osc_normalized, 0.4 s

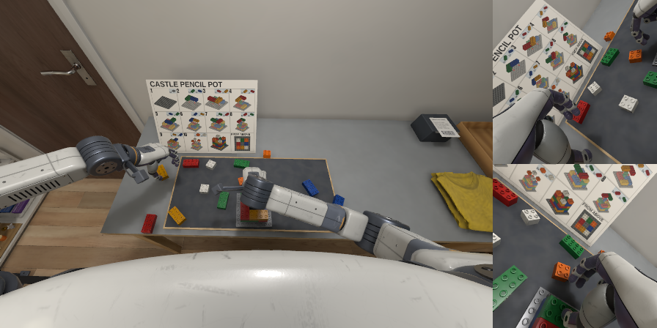R 409 -15 66, -2 2 -100, 100 -2 -2, 40, tips 13 19 124, 24 74 125, 6 74 125, -10 41 66, -22 39 60. L 449 260 141, 0 0 -100, -82 57 0, 54, tips 15 -12 125, 24 -81 126, 7 -82 125, -10 -40 66, -21 -39 59. Base. Head -1 58. Camera 115 -2 697, 53 -1 -85, -2 -100 0

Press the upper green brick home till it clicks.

[0.002, -0.001, 0.144, 0.000, 0.000, 0.000, 0.19, 0.015, 0.003, 0.002, 0.000, 0.000, 0.000, 0.000, 0.000, 0.000, 0.000, 0.000, 0.000, 0.000, 0.000, 0.000, 0.000, 0.000, 0.000, 0.000, 0.000, 0.000, -0.13, 0.000, 0.000, 0.000, 0.000, 0.000, 0.000, 0.000, 0.000, 0.000, 0.000, 0.000, 0.000, 0.000, 0.000, 0.000, 0.000, 0.000, 0.000, 0.000, 0.000]
